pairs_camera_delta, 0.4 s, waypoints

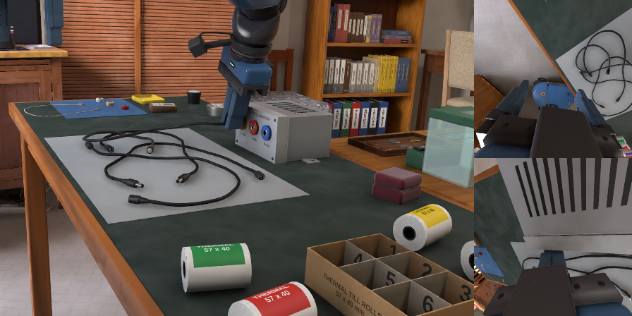R -8 -67 977, -21 82 54, 43 57 -70, 6. L -350 -204 929, -4 96 27, 95 12 -28, 94. Camera 251, 4 -96 -27

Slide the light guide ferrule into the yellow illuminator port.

R: position x=+4 y=+0 z=+1 rotation rx=+0.0 ry=+0.0 rz=-0.1 grip=+24 | L: position x=+0 y=+0 z=+0
